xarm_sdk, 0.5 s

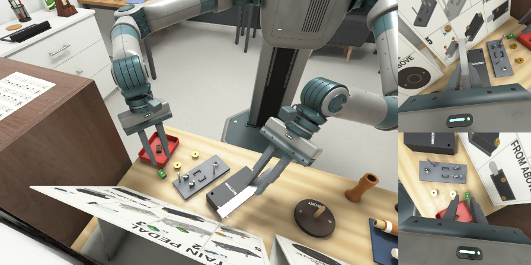R 698 -371 77, 20 20 -96, 73 -69 1, 35. L 742 -91 100, 49 -40 -78, -63 -78 0, 23. Base. Camera 1035 -145 590, -65 -19 -73, -25 97 -3
right.set_servo_cartesian([697.7, -371.0, 76.6, 179.5, -16.3, 46.8])
right.set_gripper_position(230)
left.set_servo_cartesian([742.3, -90.7, 99.8, -179.9, -39.1, -39.2])
left.set_gripper_position(152)
base.move(0.0, 0.0, 0.0)

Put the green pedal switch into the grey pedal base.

right.set_servo_cartesian([712.2, -378.5, 58.8, 179.9, -14.3, 58.0])
left.set_servo_cartesian([742.1, -91.2, 100.2, -179.9, -39.2, -39.2])
left.set_gripper_position(1)
